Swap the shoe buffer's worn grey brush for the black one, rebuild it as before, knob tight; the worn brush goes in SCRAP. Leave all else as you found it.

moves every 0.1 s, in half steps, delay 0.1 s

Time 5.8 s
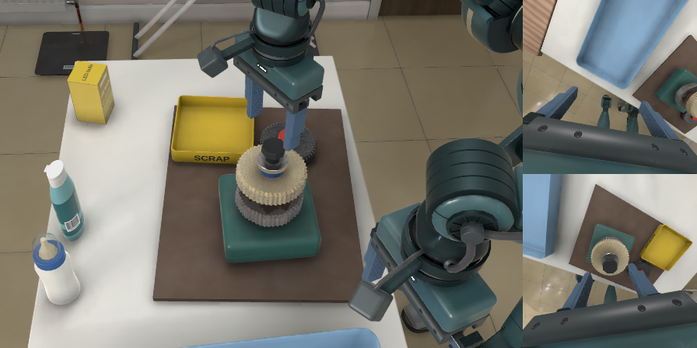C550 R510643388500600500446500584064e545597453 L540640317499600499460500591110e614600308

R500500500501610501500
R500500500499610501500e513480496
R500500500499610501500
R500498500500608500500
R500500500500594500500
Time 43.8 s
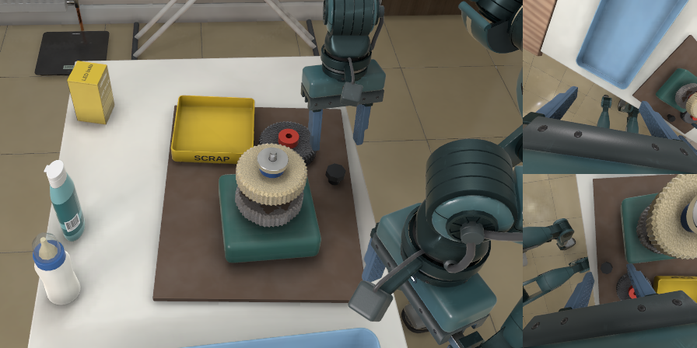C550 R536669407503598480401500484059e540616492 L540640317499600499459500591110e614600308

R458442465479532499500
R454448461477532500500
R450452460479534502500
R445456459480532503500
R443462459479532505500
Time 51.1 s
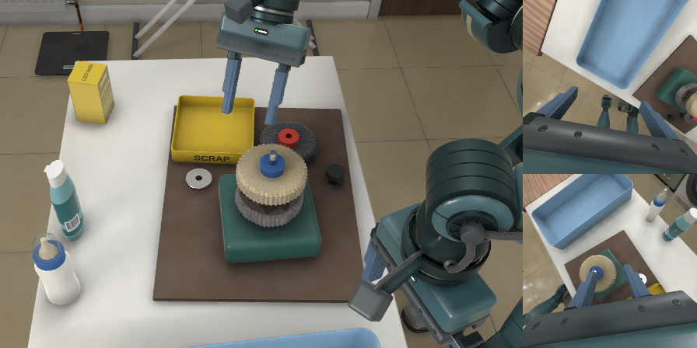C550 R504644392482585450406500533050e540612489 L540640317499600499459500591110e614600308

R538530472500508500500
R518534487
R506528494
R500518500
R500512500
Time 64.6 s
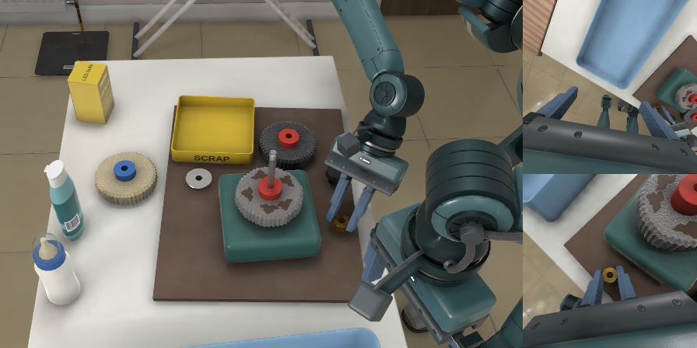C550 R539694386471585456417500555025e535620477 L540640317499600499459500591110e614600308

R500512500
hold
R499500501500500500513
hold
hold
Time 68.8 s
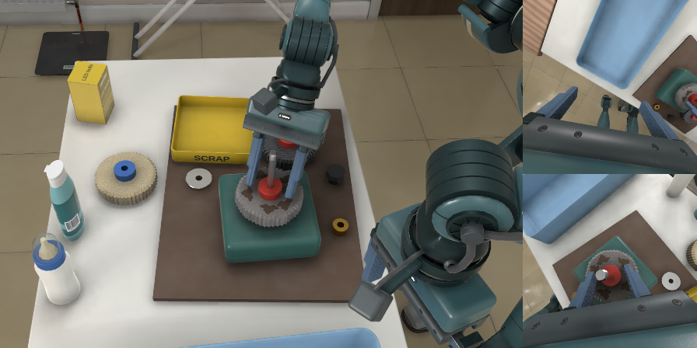C550 R511674387481585451407500537051e538619487 L540640317499600499459500591110e614600308

hold
hold
hold
hold
R500500500500500500496
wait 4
R500478500
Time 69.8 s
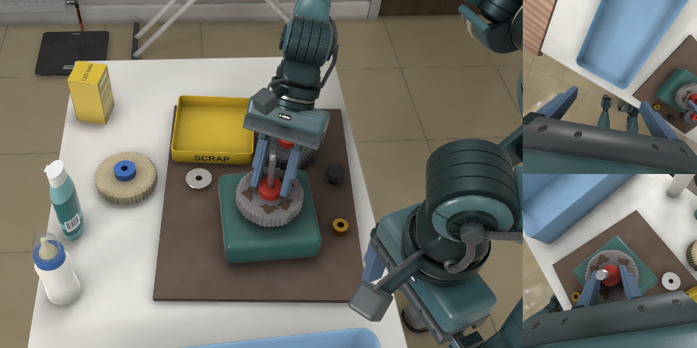C550 R511674387481585451407500537035e538619487 L540640317499600499459500591110e614600308

R500456500
R500440500
R500434500
R500432500
R500432497
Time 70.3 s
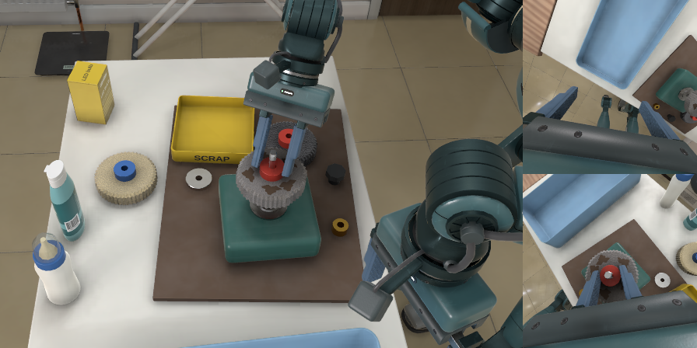C550 R511661387481585451407500537035e539615487 L540640317499600499459500591110e614600308

R500434497
R499434501
R496440510
R491454524e510484513
R475478551500496500500e512500537
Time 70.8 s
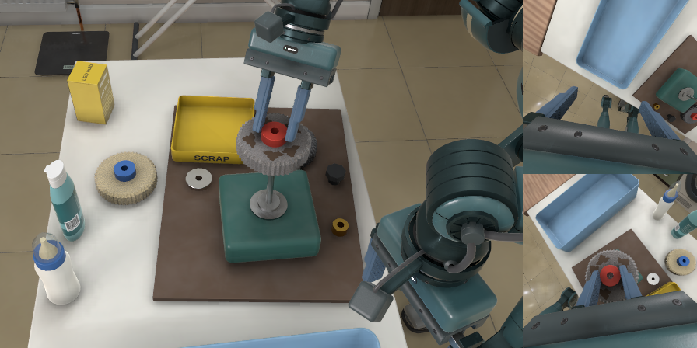C550 R510644389481585451407500537035e541610486 L541640317499600499459500591110e614600308

R465504577500494500500
R459524591500494500500
R459532594500494500500
R459538594501492499500
R459542591501492499500
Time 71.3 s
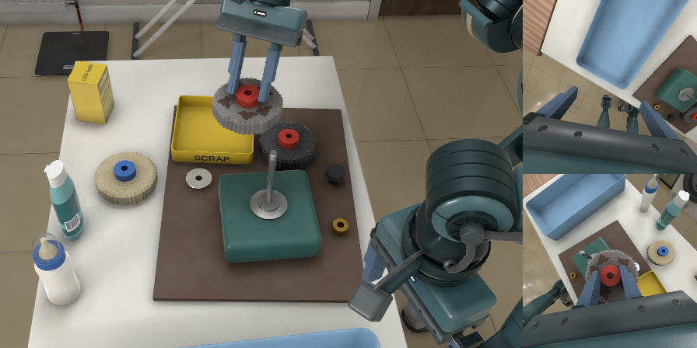C550 R501647410483585449405500532035e544616500 L540640317499600499459500591110e614600308

R461552587500494500500
R465562583500494500500
R470572574500494500500e520532536
R474580561501494501500e516526527
R481578543501494501500
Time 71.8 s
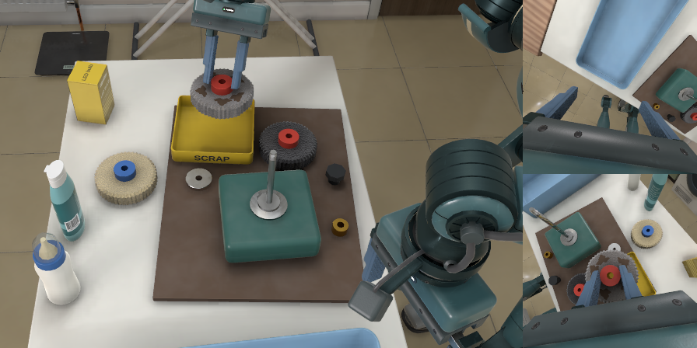C550 R491664431487585448403500526035e549626512 L540640317499600499459500591110e614600308

R488572527500494500500
R496554513
R500534506
R501518501
R500510500
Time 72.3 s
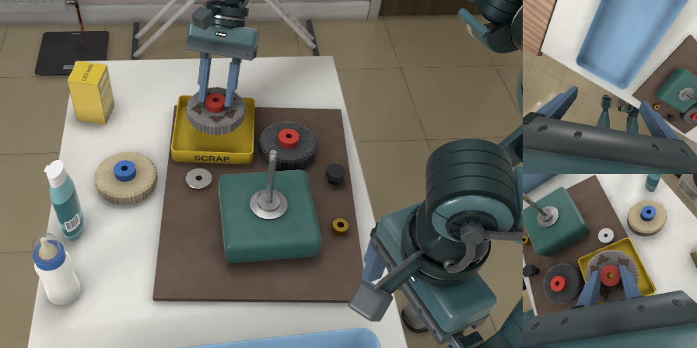C550 R489678436488585448403500523035e551631515 L540640317499600499459500591110e614600308

hold
hold
hold
R499514496
R497530494
R496538496
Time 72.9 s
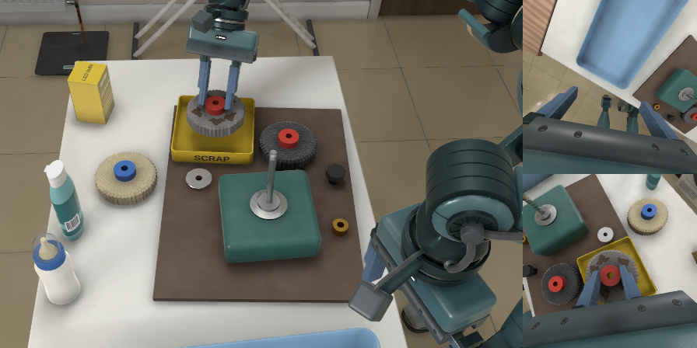C550 R489680436488585448403500523035e551632515 L541640317499600499459500591110e614600308

R497534497
R500526500
R500518500
R500510500
R500506500
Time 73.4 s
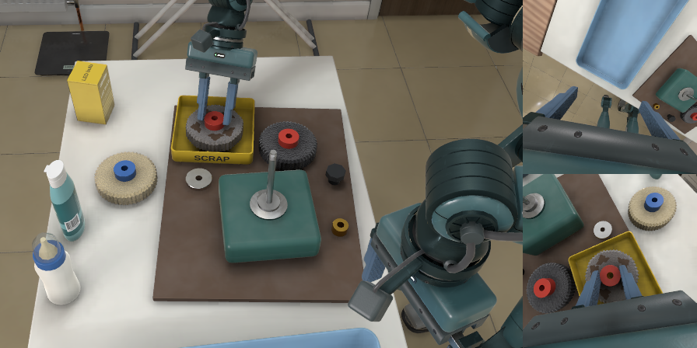C550 R488688435488585448403500523035e550634514 L540640317499600499459500591110e614600308

hold
R500502500500500500514
hold
hold
hold
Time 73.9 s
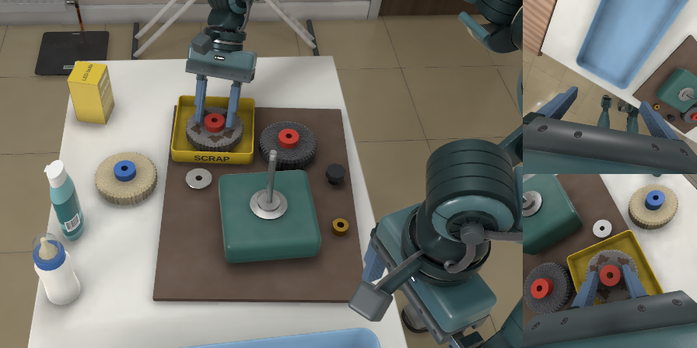C550 R488689435488585448403500523045e550634514 L540640317499600499459500591110e614600308

hold
hold
R503480500
R511460497500500500505
R541456489
R570466482
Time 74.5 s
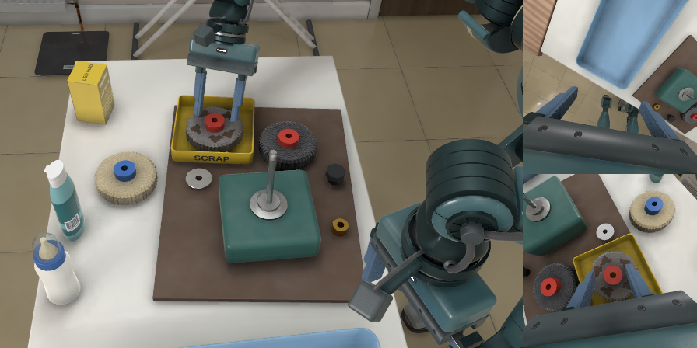C550 R490684435488585448403500523054e550633515 L540640317499600499459500591110e614600308

R592478477e530492532
R600486474500502500500e530492529
R593494476
R576500479
R553506485
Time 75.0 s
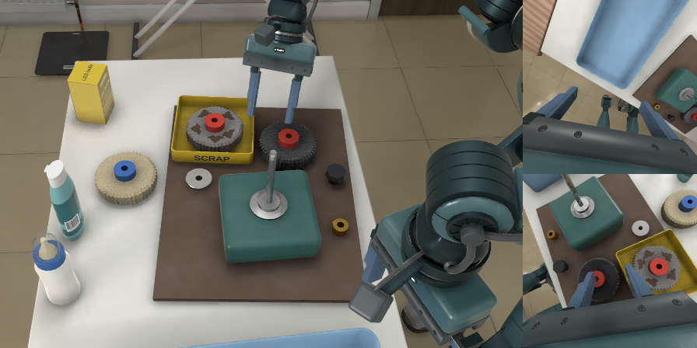C550 R514679429487585448403500524054e557632522 L541640317499600499459500591110e614600308

R532510492
R515512495
R506510497
hold
R500502500
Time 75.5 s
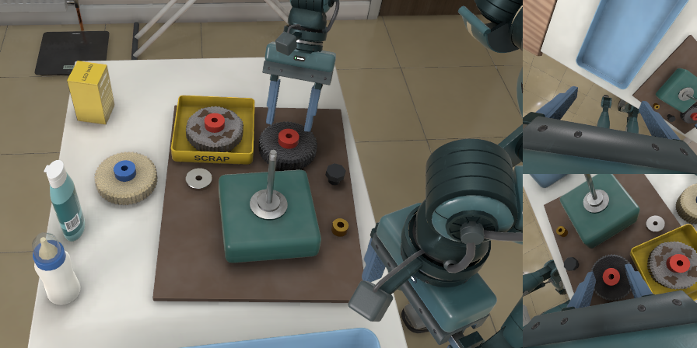C550 R520682427487585448403500524054e559633523 L540640317499600499459500591110e614600308

hold
hold
R503518503
R504534504
R504536501
R501526501
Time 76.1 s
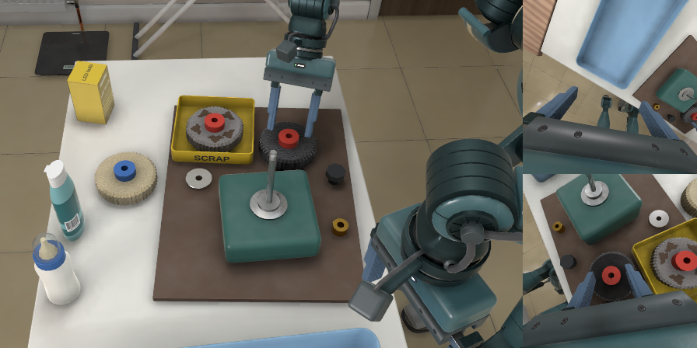C550 R521686428488585448403500523054e559634524 L540640317499600499459500591110e614600308

R501516501
R500510500
hold
hold
hold
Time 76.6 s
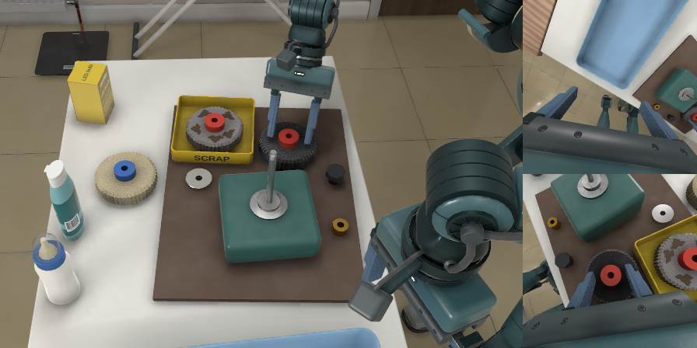C550 R521690427488585448403500523054e559635523 L540640317499600499459500591110e614600308

R500500500500502500477
hold
hold
hold
hold
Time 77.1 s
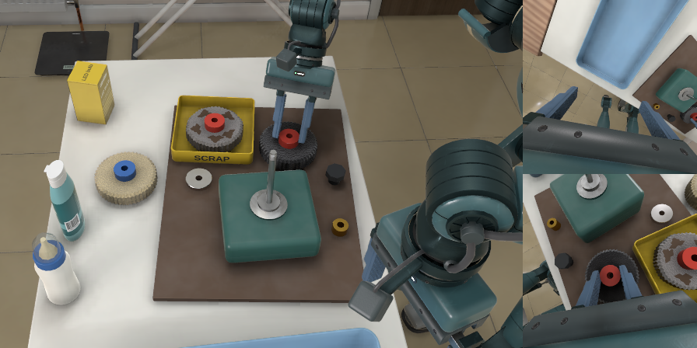C550 R521689427487585448403500524035e559635523 L540640317499600499459500591110e614600308

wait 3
R500480500
R500454500
R497424494501502501500
R496404487500506500500
R494396477500506500500e484464482
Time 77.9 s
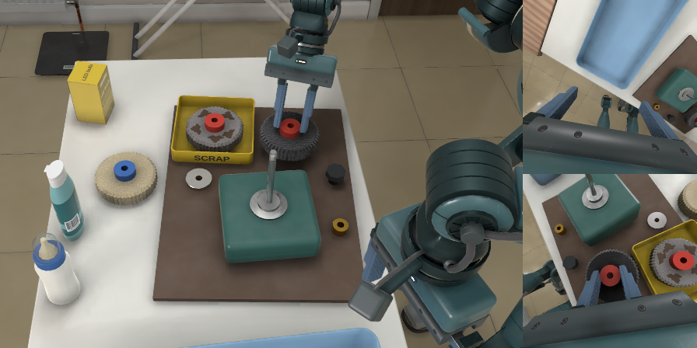C550 R521681427487585449403500525034e559633523 L540640317499600499459500591110e614600308

R491396466500506500500e475456471
R488402452500506500500e465452455
R485412441500506500500e459452441
R482424427500506500500e458448431
R479434416499508501500
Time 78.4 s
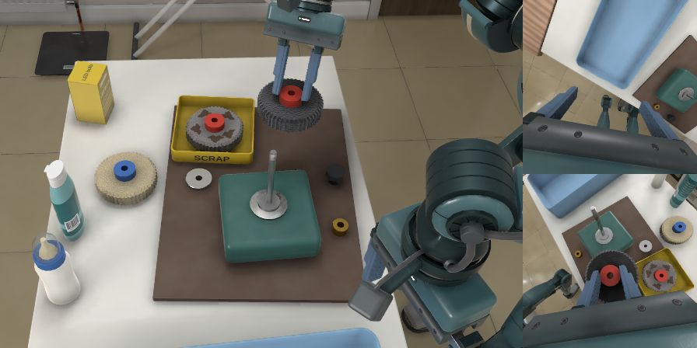C550 R518655417484585450405500530034e552622514 L540640317499600499459500591110e614599308

R477446406499508501500
R476460404499506501500
R479478413500504500500
R482492427500504500500
R489506454499504501500
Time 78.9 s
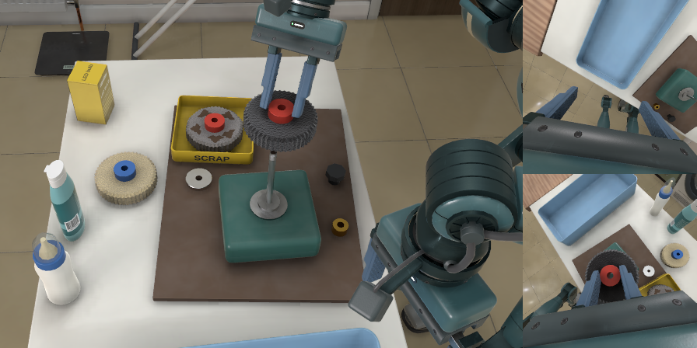C550 R512642394481585451407500536034e542611491 L540640317499600499459500591110e614599308

R495516479
R499516496
R499512499
R500506500
hold
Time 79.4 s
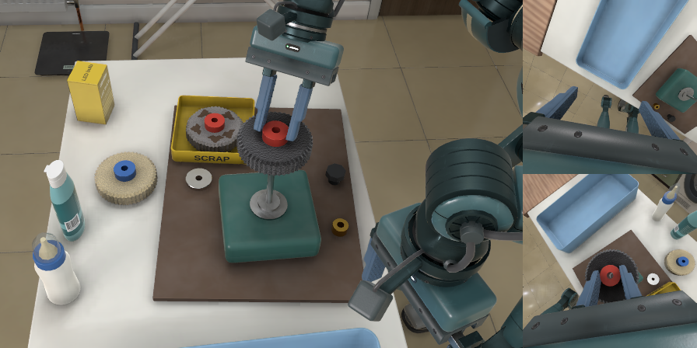C550 R511645387480585451407500537034e540611485 L540640317499600499460500591110e614599308

hold
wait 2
R499502501
R499504501
R499508501
R500510500
